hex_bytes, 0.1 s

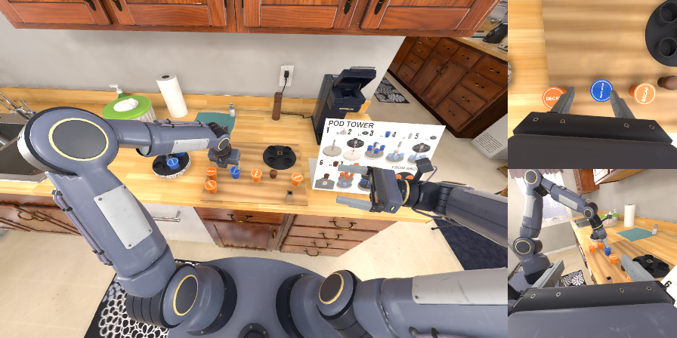R 243 386 266, -93 18 33, 35 7 93, 110. L -106 553 471, 5 96 29, 98 0 -18, 66. Base. Camera 1549, 0 77 63, 100 0 0

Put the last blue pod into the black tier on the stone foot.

7FE8027FC8008008000007FE82C80B8007FD820654800800800
